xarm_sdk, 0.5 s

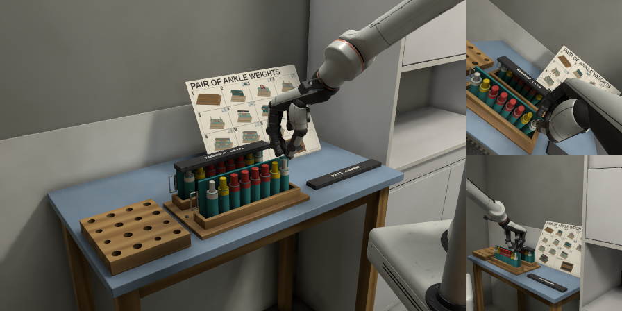R 450 283 945, 5 4 -100, 87 48 6, 5, tips 22 54 176, 34 79 177, 8 81 177, -14 61 80, -31 59 72. Base. Camera -548 593 1357, 91 -16 -38, -18 -98 -1
arm.set_servo_cartesian([450.4, 282.9, 944.6, 176.6, -0.6, 119.1])
arm.set_gripper_position(30)
arm.move_thumb(21.6, 53.8, 176.0)
arm.move_index(34.2, 78.6, 177.4)
arm.move_middle(8.5, 81.2, 177.1)
arm.move_ring(-14.1, 60.8, 79.5)
arm.move_little(-30.9, 59.1, 72.5)
base.move(0.0, 0.0, 0.0)

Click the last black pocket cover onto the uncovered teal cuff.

arm.set_servo_cartesian([478.9, 229.9, 939.6, 177.6, -0.4, 117.9])
arm.set_gripper_position(339)
arm.move_thumb(21.5, 26.9, 176.6)
arm.move_index(34.1, 106.1, 177.9)
arm.move_middle(8.5, 107.0, 177.7)
arm.move_ring(-14.0, 57.8, 88.4)
arm.move_little(-30.3, 55.9, 82.6)
base.move(-0.1, -0.1, 0.0)
